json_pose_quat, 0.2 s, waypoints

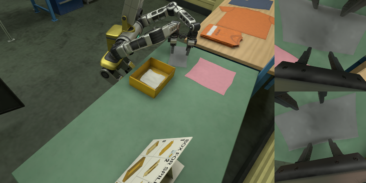R 392 86 873, 9 1 -100, 13 -99 0, 54. L 511 107 872, 0 0 -100, -14 99 0, 57. Base. Camera 476 -1057 1622, -21 62 -76, 94 34 2
{"right": {"position": [0.392, 0.086, 0.873], "rotation": [0.002, -0.997, -0.067, -0.045], "gripper": 0.054}, "left": {"position": [0.511, 0.107, 0.872], "rotation": [0.001, -0.068, 0.998, -0.002], "gripper": 0.057}, "base": [0.000, 0.000, 0.000]}

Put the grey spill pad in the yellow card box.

{"right": {"position": [0.390, 0.086, 0.856], "rotation": [0.001, -0.996, -0.067, -0.051]}, "left": {"position": [0.502, 0.107, 0.855]}}
